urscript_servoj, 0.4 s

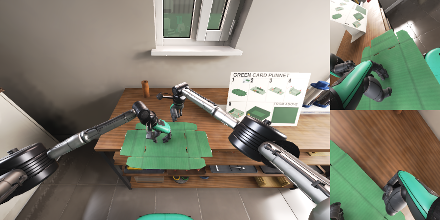R joints 71 9 -64 50 56 -84 25, 579 -58 13, -52 -8 -85, 84 16 -52, 0, tips 21 44 80, 17 47 124, 6 44 74, -10 40 66, -22 38 60. L joints 57 32 -65 100 65 -71 -16, 453 23 20, -5 18 -98, -29 94 19, 27, tips 15 -24 124, 23 -66 124, 6 -66 124, -10 -40 66, -22 -39 59. Torso joints 249. Base. Head 0 35. Camera 138 0 508, 75 0 -67, 0 -100 0
servoj([1.2470, 0.1623, -1.1160, 0.8750, 0.9714, -1.4665, 0.4405]) # right
rq_move(255) # right
set_thumb([0.021, 0.044, 0.080]) # right
set_index([0.017, 0.047, 0.124]) # right
set_middle([0.006, 0.044, 0.074]) # right
set_ring([-0.010, 0.040, 0.066]) # right
set_little([-0.022, 0.038, 0.060]) # right
servoj([0.9980, 0.5653, -1.1287, 1.7403, 1.1306, -1.2392, -0.2779]) # left
rq_move(184) # left
set_thumb([0.015, -0.024, 0.124]) # left
set_index([0.023, -0.066, 0.124]) # left
set_middle([0.006, -0.066, 0.124]) # left
set_ring([-0.010, -0.040, 0.066]) # left
set_little([-0.022, -0.039, 0.059]) # left
set_torso([0.249])
set_base([0.000, 0.000, 0.0000])
set_head([0.0005, 0.6104])

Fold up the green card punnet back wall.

servoj([1.1766, 0.3391, -1.1106, 1.2754, 0.9028, -1.4679, 0.6121]) # right
set_index([0.016, 0.054, 0.126]) # right
set_ring([-0.010, 0.040, 0.067]) # right
set_little([-0.022, 0.038, 0.061]) # right
servoj([0.9906, 0.5658, -1.1400, 1.7302, 1.1233, -1.2402, -0.2822]) # left
rq_move(161) # left
set_index([0.024, -0.075, 0.127]) # left
set_middle([0.007, -0.075, 0.127]) # left
set_little([-0.021, -0.039, 0.059]) # left
set_base([0.000, 0.000, 0.0001])
